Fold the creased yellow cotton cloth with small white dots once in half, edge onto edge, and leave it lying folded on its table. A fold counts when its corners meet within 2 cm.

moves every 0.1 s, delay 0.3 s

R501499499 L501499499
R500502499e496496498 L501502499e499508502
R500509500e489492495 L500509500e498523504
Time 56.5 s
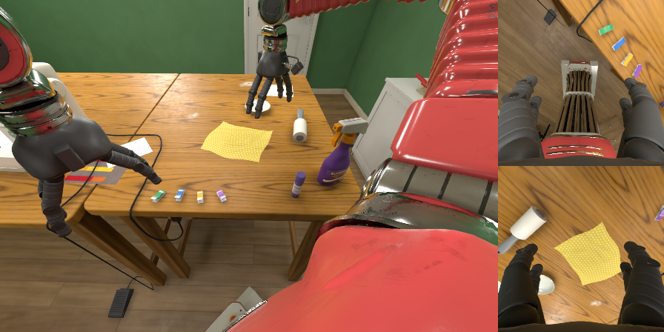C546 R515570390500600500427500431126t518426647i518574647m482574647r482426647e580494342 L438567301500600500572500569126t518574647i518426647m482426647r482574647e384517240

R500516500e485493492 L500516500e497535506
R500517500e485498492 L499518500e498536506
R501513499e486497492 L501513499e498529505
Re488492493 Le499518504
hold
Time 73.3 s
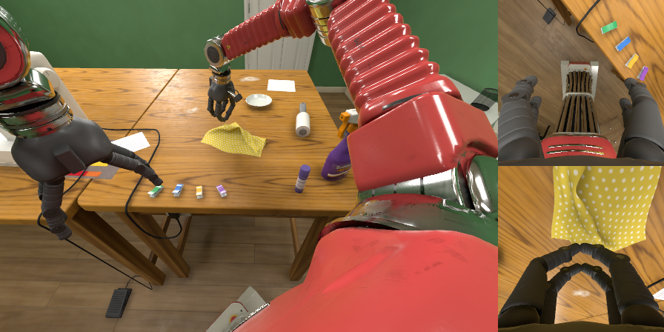C546 R470593412491598518431507428000t518491646i518507646m482507646r482493646e536504356 L439567300500600500572500569126t518574647i518426647m482426647r482574647e384526242

Rt500505498i500491496m500491496r500509496
Rt500504498i500493497m500493497r500507497
R501498499500500501500
hold
hold
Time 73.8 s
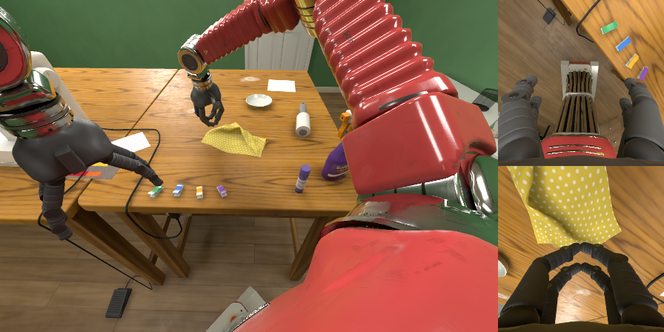C546 R464593405500597523420514441000t518493647i518505647m482506647r482494647e529502355 L439567300500600500572500569126t518574647i518426647m482426647r482574647e384526242

Rt500503499i500495498
R502498500499498501500t500502499i500496498m500496498r500505498
R504497503498492502500t500495499i500504499m500504499r500497499
R507496507497487503500t500486500i500514500m500514500r500486500
R511496512496486504500t500483500i500518500m500518500r500482500
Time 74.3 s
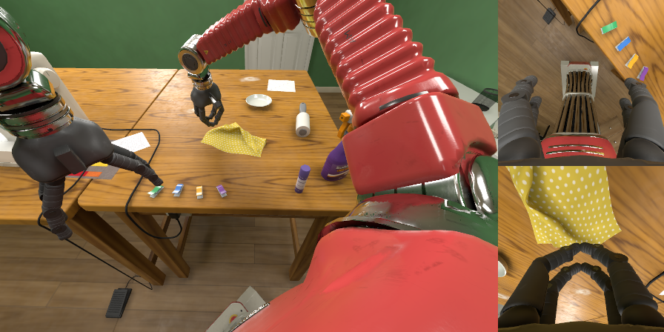C546 R464593405499597523421513441000t518493647i518506647m482506647r482494647e530502355 L439567300500600500572500569126t518574647i518426647m482426647r482574647e384526242

R516497517496486504500
R519497521497487504500t500495500
R520498522497488503500
R520498522497490503500m500501500r500499500
R518499520498492502500
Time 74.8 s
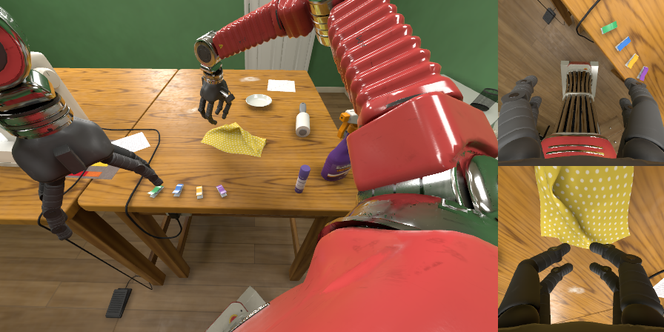C546 R469592411490598516434505425030t518476646i518522646m482523647r482477647e538506357 L439567300500600500572500569126t518574647i518426647m482426647r482574647e384526242

R510498511r500501500
R504498503
hold
hold
R501511498
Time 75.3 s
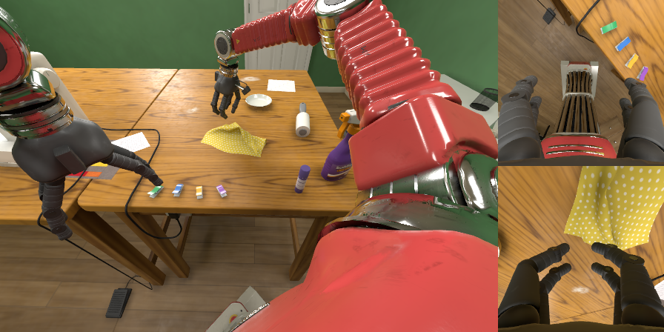C546 R476592419484598510445500416032t518476647i518524646m482525647r482476647e544512359 L439567300500600500572500569126t518574647i518426647m482426647r482574647e384526242

R502523497e502512503
R502526497
R502521498
R501514499
R501510499
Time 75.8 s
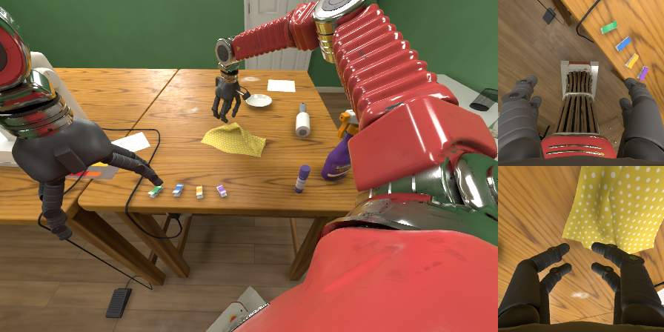C546 R477600419484598511445500417032t518476647i518524646m482524647r482476647e544516360 L439567300500600500572500569126t518574647i518426647m482426647r482574647e384526242

R500504499
hold
Ri500500501
hold
Rt500502500m500498500r500502500
R500502499t500501500
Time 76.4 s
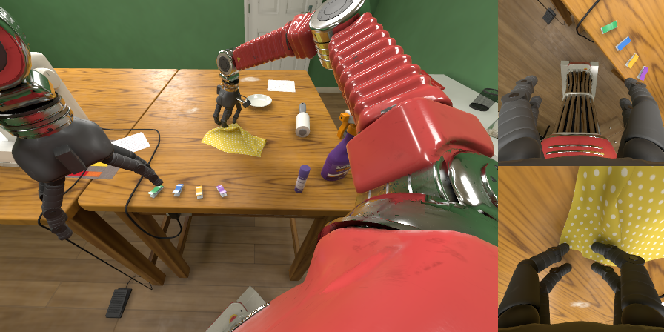C546 R476604419484598511445500417032t518475647i518523646m482524647r482476647e543517361 L439567300500600500572500569126t518574647i518426647m482426647r482574647e384526242

R499502498t500505499i500493499m500492498r500508498
R499502497t500510497i500486496m500486495r500514495
R499502497t500512496i500484495m500483494r500516494
R499502496t500510497i500487496m500487496r500513496
R498500496t500507499i500492498m500492498
R498500496t500505500i500495499m500495499r500505499
R499500496t500504500i500496499m500494499r500506499
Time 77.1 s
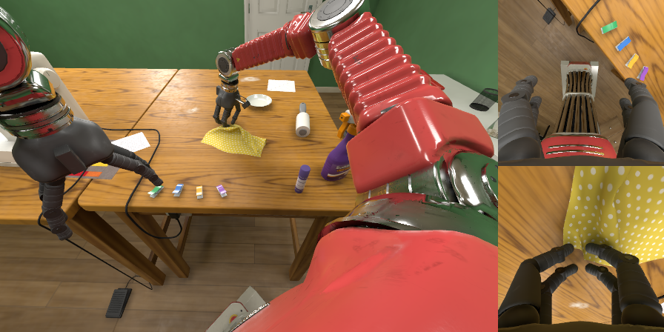C546 R476604418485598511445500417011t518484644i518512643m482511643r482489643e543517361 L439567300500600500572500569126t518574647i518426647m482426647r482574647e384526242

R499500496t500505499i500495498m500493498r500507498
R499501496i500494498
R499501496t500506499i500493498m500492497r500508497
R499501496
hold
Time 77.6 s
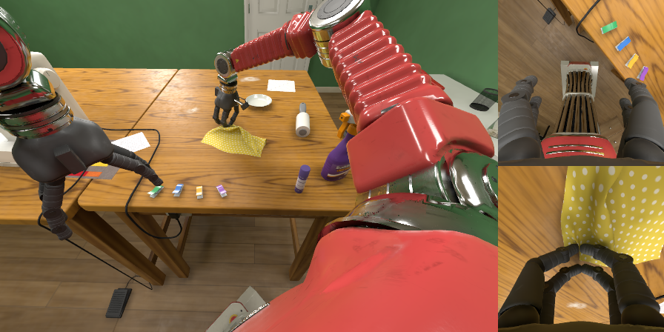C546 R475604416484598511445501417000t518491643i518506642m482506643r482494643e543517361 L439567300500600500572500569126t518574647i518426647m482426647r482574647e384526242

Rt500507498i500492497m500491497r500509497
Ri500491497
Rm500490496
Rt500508497r500510496
R500501498i500490496
R500498498
R499494497500501501500m500489495
R498488497500503500500r500511495
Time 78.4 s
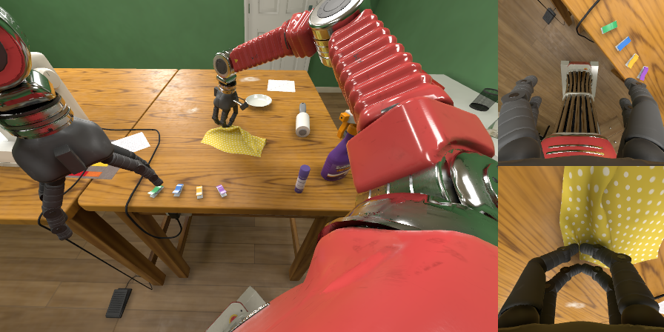C546 R474604416485598511445501417000t518491645i518505644m482506644r482495644e542516361 L439567300500600500572500569126t518574647i518426647m482426647r482574647e384526242

R497482496501505499500t500507498i500492497m500491497r500509497
R494477492502508498500t500504499i500497499m500496499r500504499
R489476488504511497500t500503499i500498499m500497499r500503499
R485478484504514496500i500497499m500496499e485480493
R481486480504516495500
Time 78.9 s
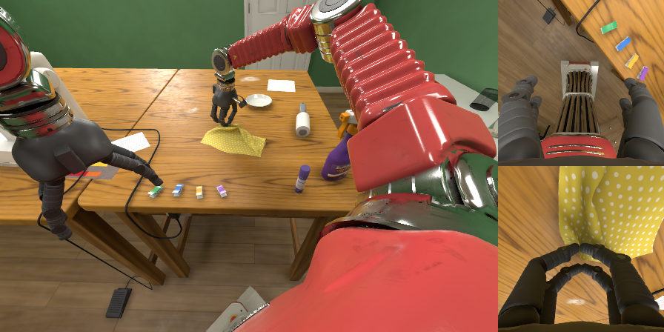C546 R473600414486598512441502419000t518491646i518506644m482506645r482495645e542512359 L439567300500600500572500569126t518574647i518426647m482426647r482574647e384526242

R480496479505516495500
R484502483504513496500e477492494
R492502490502508498500e489501499
Re498502500
hold
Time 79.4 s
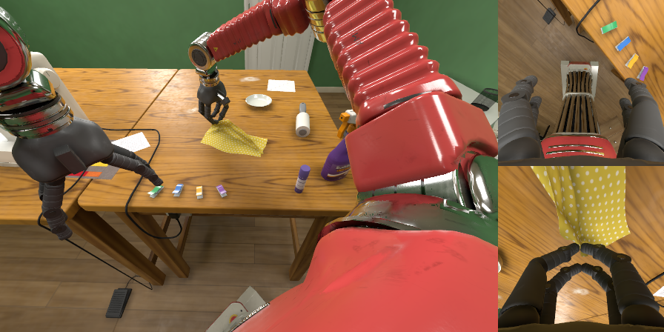C546 R466593407496598521425511435000t518491646i518506645m482507645r482494645e533504356 L439567300500600500572500569126t518574647i518426647m482426647r482574647e384526242

hold
Rt500503499
hold
hold
hold
